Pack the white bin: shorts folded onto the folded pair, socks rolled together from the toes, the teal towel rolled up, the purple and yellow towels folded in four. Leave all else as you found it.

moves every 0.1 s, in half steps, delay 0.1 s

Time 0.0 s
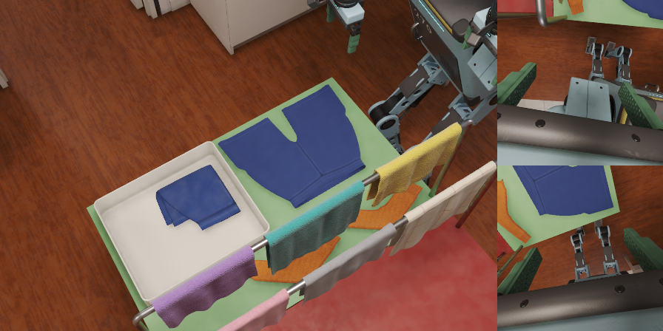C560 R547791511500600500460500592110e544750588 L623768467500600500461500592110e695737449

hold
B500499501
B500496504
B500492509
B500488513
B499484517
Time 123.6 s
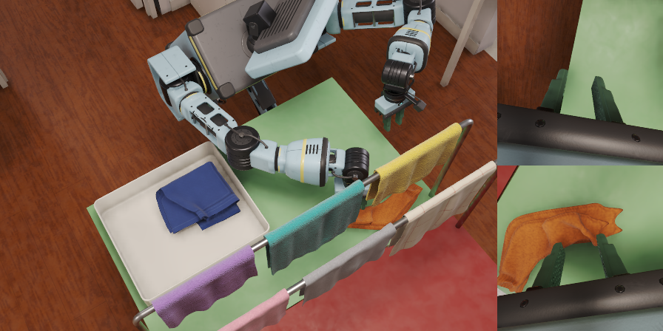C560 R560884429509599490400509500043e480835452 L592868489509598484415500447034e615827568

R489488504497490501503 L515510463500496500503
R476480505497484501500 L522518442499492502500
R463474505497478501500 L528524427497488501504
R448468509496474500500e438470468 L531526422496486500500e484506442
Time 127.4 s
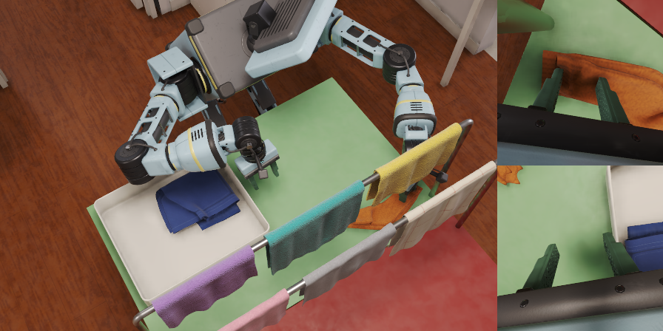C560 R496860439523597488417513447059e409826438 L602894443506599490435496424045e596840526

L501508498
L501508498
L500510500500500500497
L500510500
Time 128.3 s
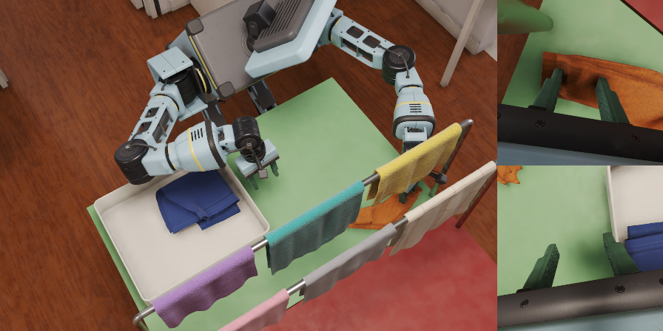C560 R496860439523597488417513447059e409826438 L602896443507599490435496424045e596841526

hold
hold
L500510500499500502497
hold
hold
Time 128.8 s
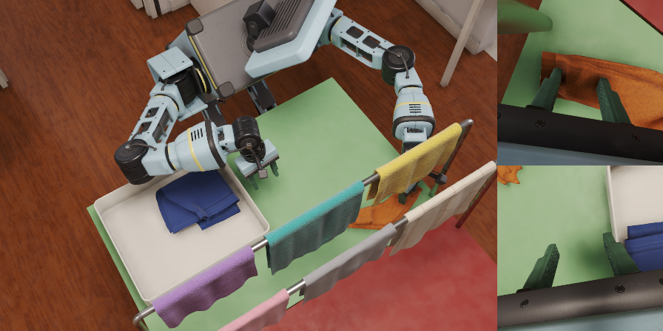C560 R496860439523597488417513447059e409826438 L602896443507599490435497424048e596841525

hold
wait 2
L500510500499500502492
L499510497
L495510496500500500496
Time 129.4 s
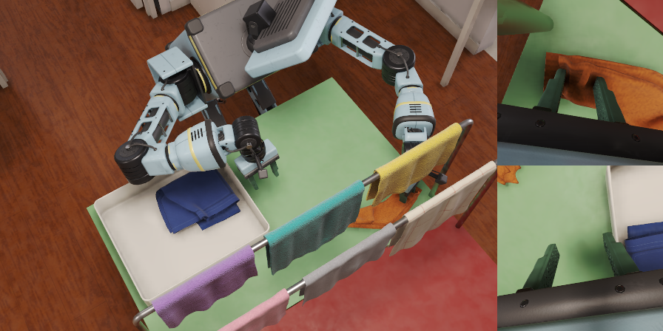C560 R496860439523597488417513447059e409826438 L602896443507599490436497424037e596841526

L495510496
L495510496499502502493
L495510496
L495508496499500502496
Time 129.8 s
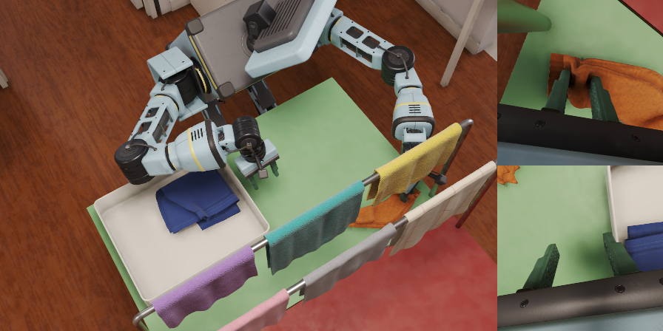C560 R496860439523597488417513447059e409826438 L602896443507599490435497424027e595841525

L495510496
L495510496500500500493
L495510496
L497510497499500502495
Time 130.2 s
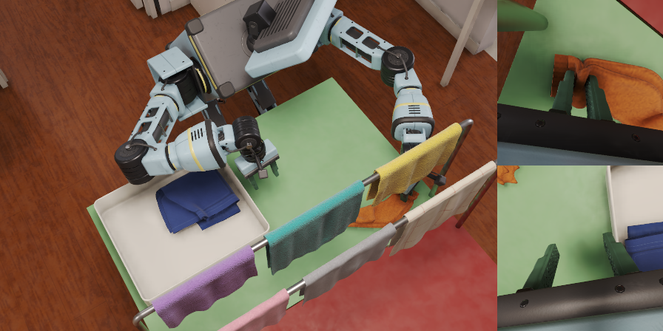C560 R496860439523597488417513447059e409826438 L601896442507599490435497424016e595842524

L497510497
L497510497502500501496
L495510496
L495510496
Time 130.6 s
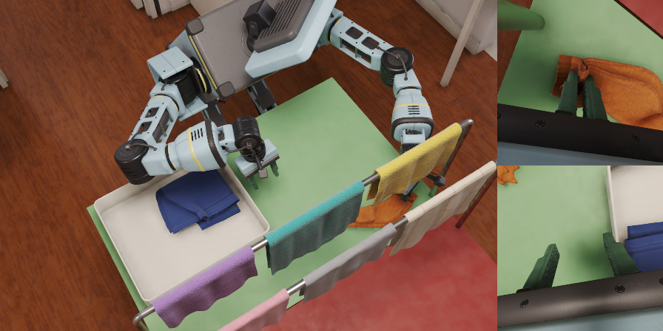C560 R496860439523597488417513447059e409826438 L601896441507599490435497424009e594842524

L497510497499500502500
hold
hold
hold
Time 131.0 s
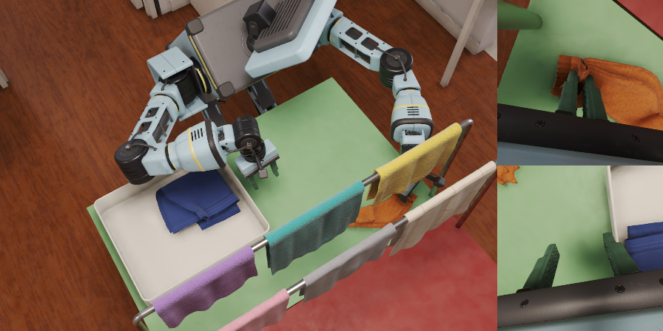C560 R496860439523597488417513447059e409826438 L600896441507599489435496424009e594842523

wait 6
L498512499
hold
L498510499
hold
hold
hold
hold
hold
L498512499
hold
L498510499
hold
hold
hold
hold
hold
L498512499
hold
L498510499
hold
hold
hold
hold
L498512499
hold
hold
L498510499
hold
hold
hold
L498512499
hold
L498510499
hold
hold
hold
hold
L498512499
hold
hold
L498510499
hold
hold
hold
hold
L495490502497498501500
L489478506496494500500
L480460515493490501500
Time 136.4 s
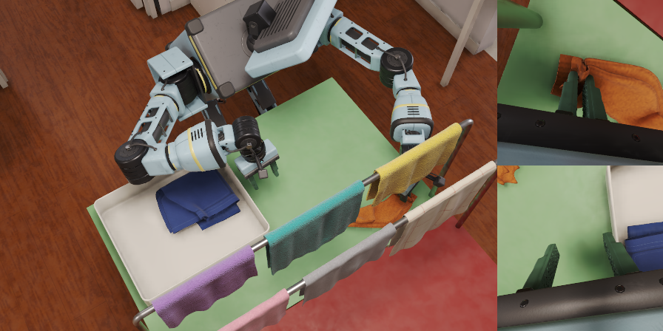C560 R496860439523597488416513447059e409826438 L600895441506599489436496423008e594841524

L471444520490488502500
L465438524491488500500
L461442524491490500500
L456444524489486504500e517466530
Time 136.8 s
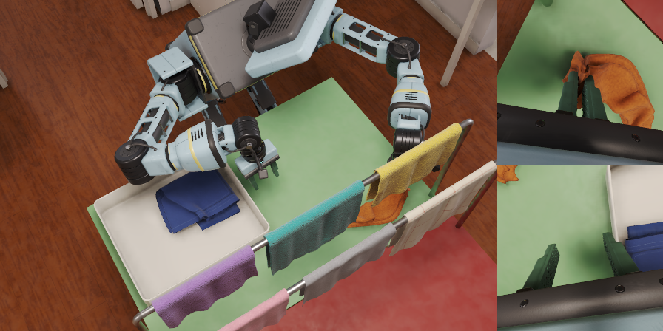C560 R496860439523597488417513447059e409826438 L594884445507598483442491419008e599836530

L454446525490482508500
L450450524490480508500
L448454523490482508500
L445458524492482507500
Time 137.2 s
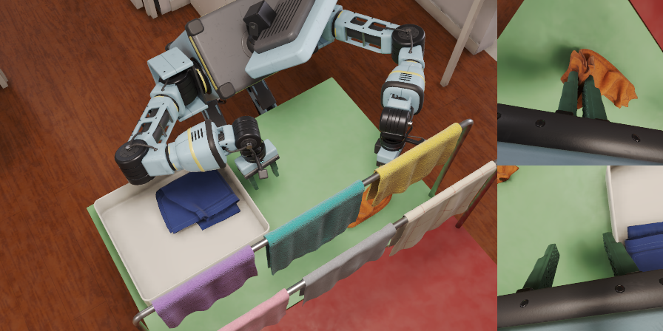C560 R496860439523597488417513447059e409827438 L584872451506597476454481413008e602830537

L443458525492482507500
L441458524492484507500e499472513
L442458522492484507500
L443458520492482507500
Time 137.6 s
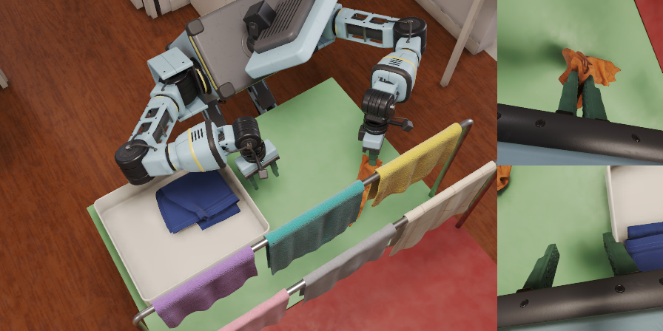C560 R496860439523597488417513447059e409826438 L571863456505595470467473409008e603825540

L443458520491482509500
L441458519491480509500
L440458521492480507500
L441458519494480508500
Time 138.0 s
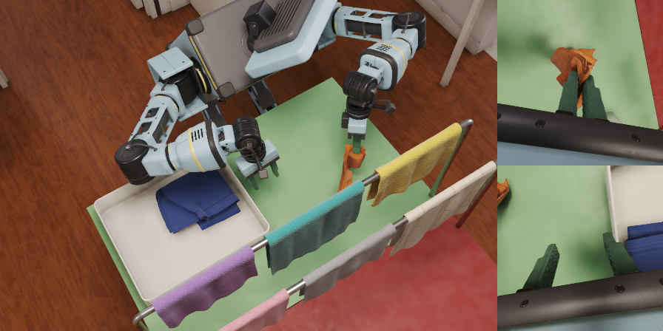C560 R496860439523597488417513447059e409826438 L558853461504594465482466408008e601819540

L440458517494478508500
L440458517494478508500e478476486
L440460517493478510500e477482483
L453468512494482508500e480484487
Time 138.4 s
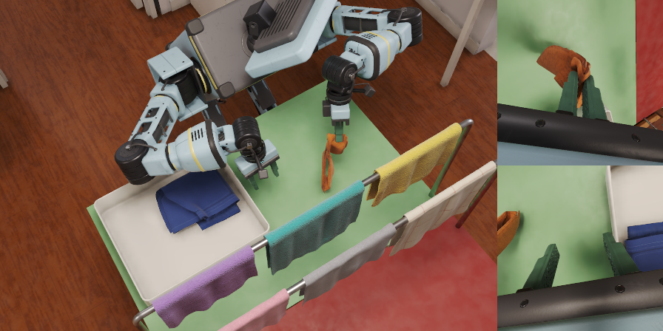C560 R496860439523597488416513447059e409826438 L545844465505592461499461408008e596813538

L468478508496488505500
L482488505498494504500
L495498502
L500502500500500500500
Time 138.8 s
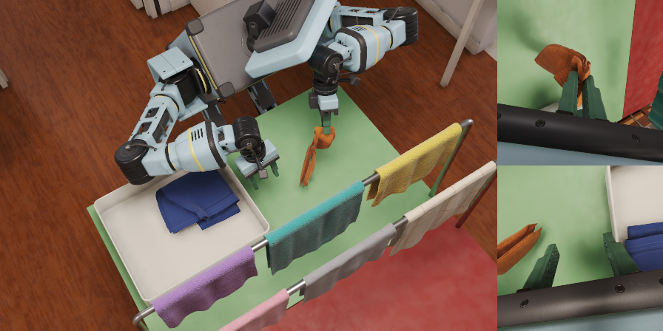C560 R496860439523597488417513447059e409826438 L537839467505591458510458410008e593810536

hold
L500500500
hold
hold
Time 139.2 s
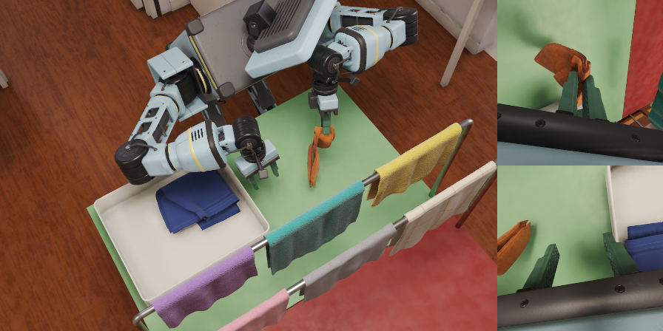C560 R496860439523597488417513447059e409826438 L537839467505591458510458410008e593810536

hold
hold
hold
hold
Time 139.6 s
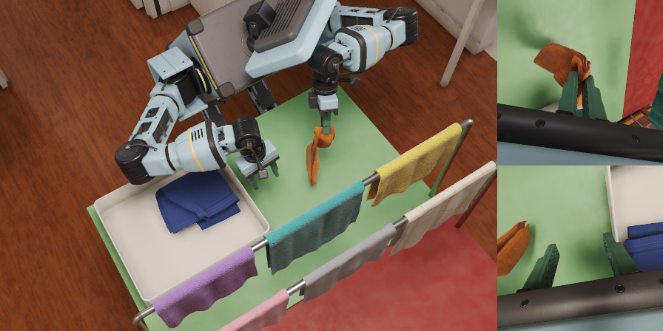C560 R496860439523597488417513447059e409826438 L537839467505591458510458410008e593810536

hold
hold
hold
R500494500 L500494500
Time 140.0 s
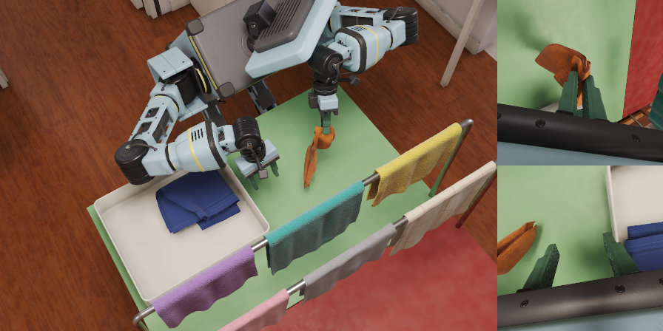C560 R496860439523597488417513447059e409826438 L537839467505591458510458410008e593810536

R500484500e506506496 L500484500e500502491
R499474502498500499500e510504493 L499474502e499500487
R500466500e508492497 L498466499e498490490
R500458500e512486499 L497458501e495484491
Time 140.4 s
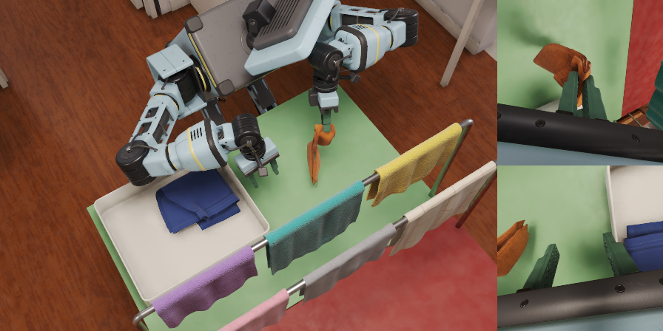C560 R496857439523596487417513447059e410827437 L537835467505591458510458410008e593810535

R500448500e513480499 L499448502498498499500e493478490
R500450500e511474500 L500450500e494474495
R500458500e508474501 L501458498e495474498
R500464500e505476502 L500464500e495476498
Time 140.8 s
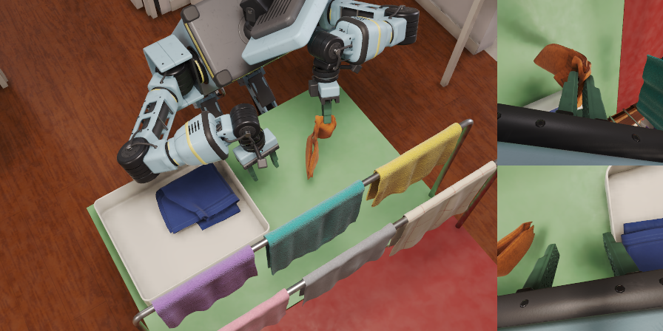C560 R496846439523596487416513447059e412822437 L537825468505590457511457410008e591805533

R500468500e504476502 L500468500e496478498
R500468500e504476502 L500468500e496476498
R500466500e504474502 L500466500e496474498
R500462500e505470502 L500462500e496472498
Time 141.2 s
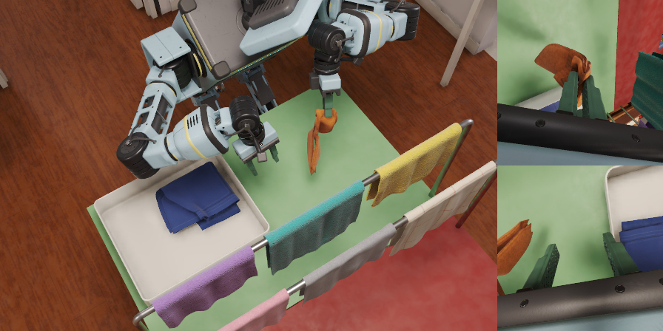C560 R496838439523596487416513447059e413817437 L537817468505590458511457410008e590799532

R500458500e505468502 L500458500e495468498
R502452501498500499500e507466503 L500454500e494466499
R500458500e505468502 L500458500e494468499
R500464500e503472503 L500464500e496472500
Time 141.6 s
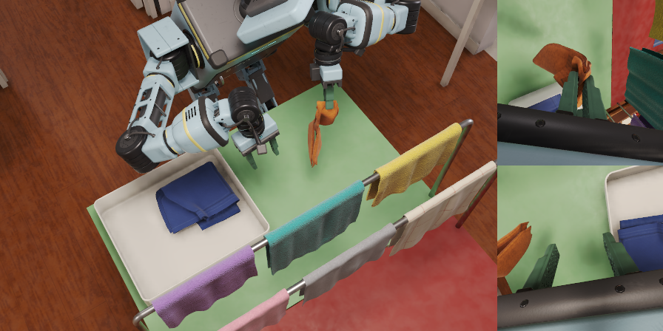C560 R496829439524596487416513447059e414810438 L537807468505590457511457410008e589792532

R500466500e503472503 L500466500e496474500
R500468500e503474503 L500468500e496476500
R500470500e503476503 L500470500e496476500
R500468500e505476504 L500468500e496476500
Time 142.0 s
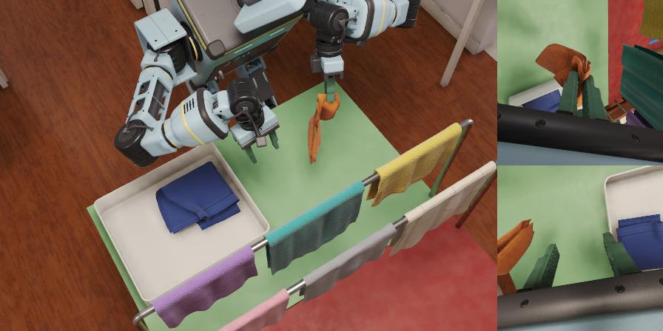C560 R496821439524596487416513447059e415804439 L537800468505590458511457410008e588787532

R500464500e505472504 L500464500e496472500
R500462500e504468506 L500462500e494470499
R500466500e503472508 L500466500e494476499
R501476498e500474509 L501476498e495480502
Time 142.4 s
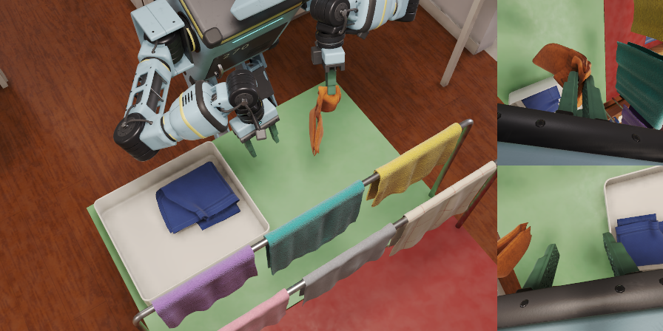C560 R496813439524596487416513447059e416797440 L537792468505590457511457410008e587780532

R503490499502498501500e504488506 L501490498502500501500e495494498
Re508506501 L501502498e496510494
R500504500 Le495512491
hold
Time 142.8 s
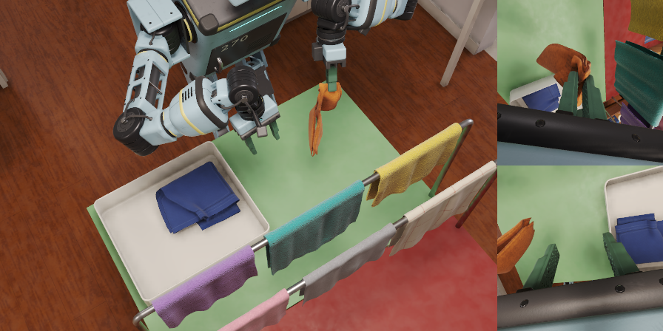C560 R496810439523597488417513446059e416795441 L537789467505591458511458410008e586779532

hold
hold
hold
R501498498
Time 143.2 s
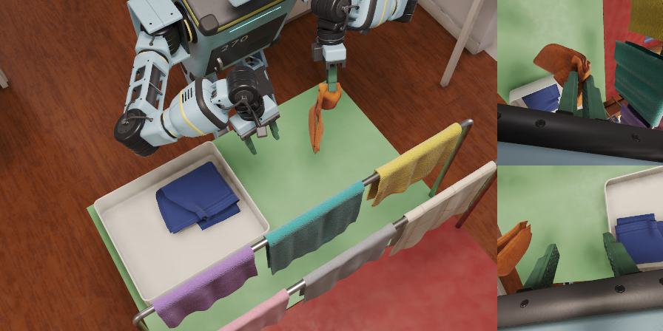C560 R496811439523596488417513446059e416796441 L537789467505591458511458410008e585780531

hold
hold
hold
hold
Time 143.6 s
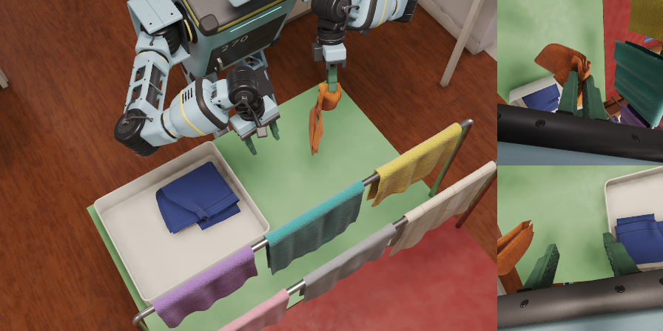C560 R496810439523596488417513446059e417796441 L537789467505591458511458410008e585780531

hold
hold
hold
hold
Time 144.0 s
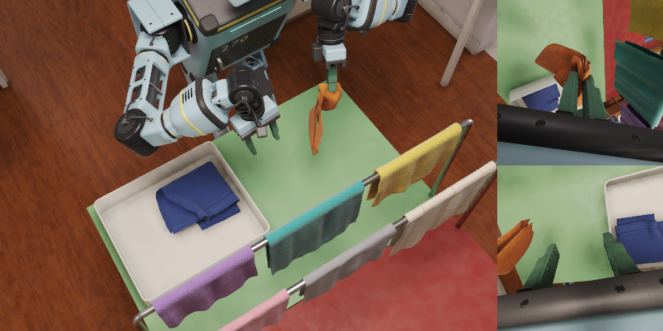C560 R496810439523596488417513446059e417796441 L537789467505591458511458410008e585780531

hold
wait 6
R503504503503502499500
R506512505506504496500
R511518509508504493500e488504501
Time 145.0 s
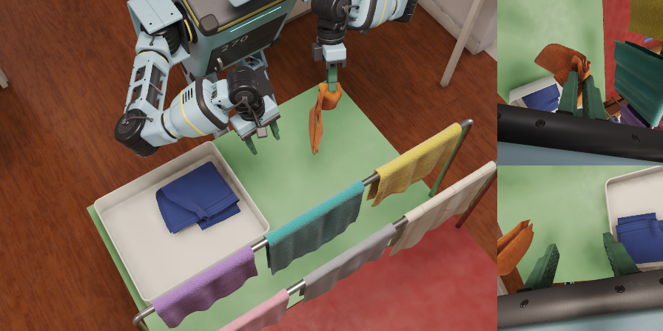C560 R497811440524596489416515447059e417796441 L537789467505591458511458410008e585780531

R514524513511506490500e484502502
R517530516517510488500e481506503
R519536522520512485500e481512503
R522536525523514484500e472512503
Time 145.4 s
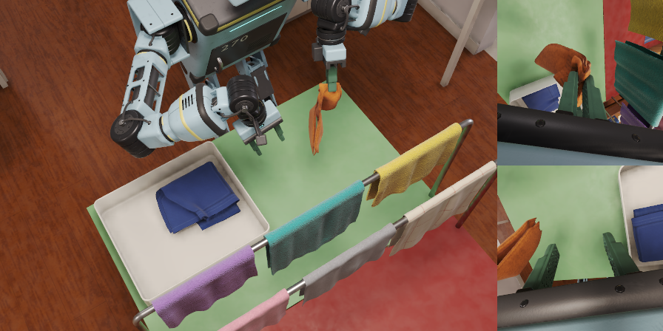C560 R500817443531595497415527455059e414797441 L537789467505591458511458410008e585780531

R522542530528518482500e474514504
R523540532533522480500e469514506
R521542536538524480500e466516507
R519540535541526481500e464516508
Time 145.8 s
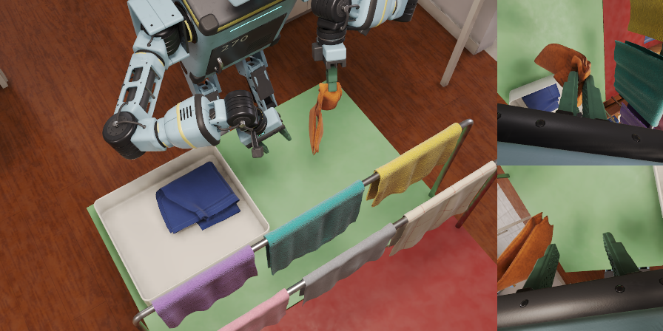C560 R505826449545589512415546476059e408800442 L537789467505591458511458410008e585780531

R519536535544530480500e463516510
R518532534547534479500e459516512
R515530531550536481500e459516514
R511526525552538482500e460516515
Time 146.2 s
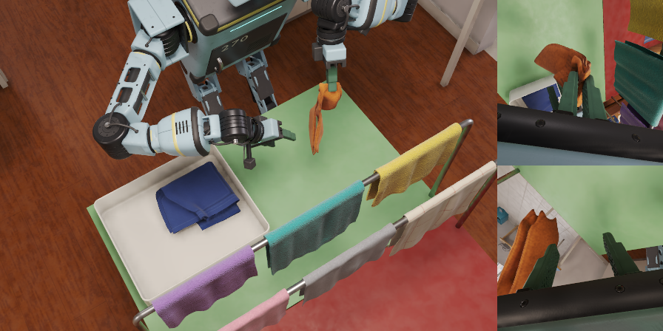C560 R509834457562574528422560514059e400804444 L537789467505591458511458410008e585780531

R507522519553540484500e460514515
R504520511554542487500e462514516
R501516503552542486500e461510518 L500498500
R498514495550542487500e461506518
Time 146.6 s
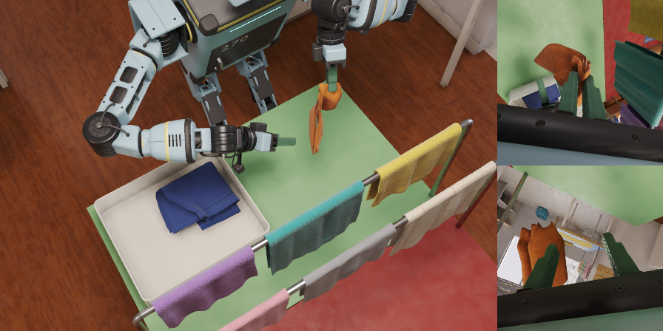C560 R511838460579553532440553560059e391807448 L537789467505591458511458410008e585780531

R494516489549542489500e466510518
R491516485546540490500e470512517
R489514480541538492500e468506517
R486516478536536492500e471502516
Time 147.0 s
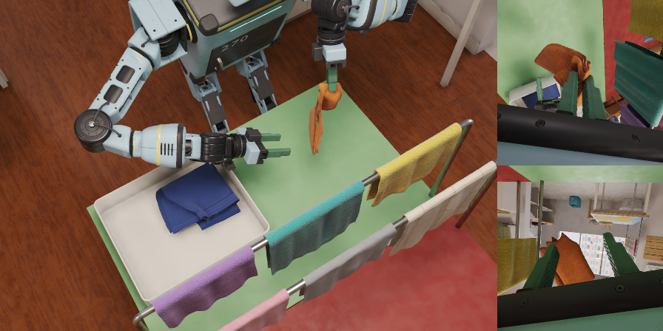C560 R509842457591536522467529590059e383809451 L537789467505591458511458410008e585780531

R483516479532532492500
R483514479527528494500
R486512483521524496500
R489508486517518497500
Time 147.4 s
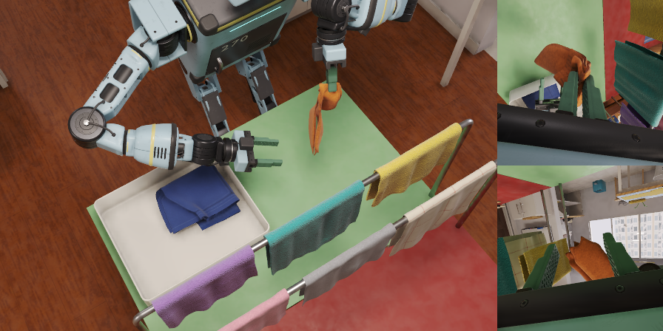C560 R505845453596528507490508599059e378810455 L537789467505591458511458410008e585780531

R492506490512512499500
R494504495507506499500
hold
R500502500
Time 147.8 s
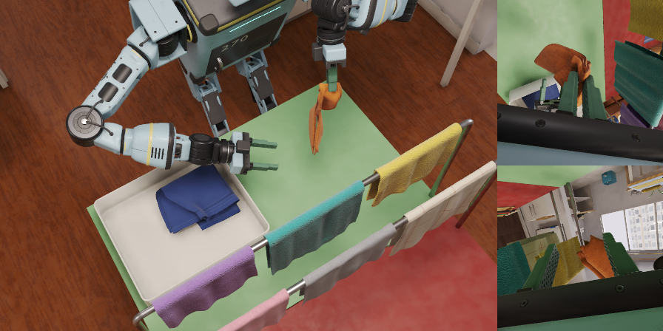C560 R503846451597526502498499600059e376809456 L537789467505591458511458410008e585780531

hold
hold
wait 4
L501502498500506500500e506496507
R501500503501500503500 L501504498500512500500e508492510
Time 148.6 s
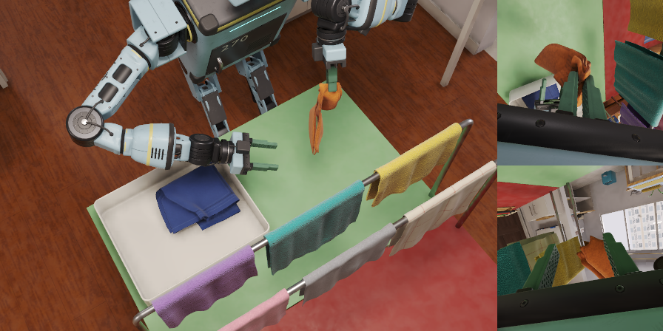C560 R504846451597526502498500600059e376810456 L537789467505591458510458410008e585780531

R504500506502500505500 L499506497500518500500e511490514
R503500508504498506500 L500510496500524500500e513494515
R501500507504498506500 L500510496500526500500e512500512
R501500507504500506503 L500510496500526500500e510512507
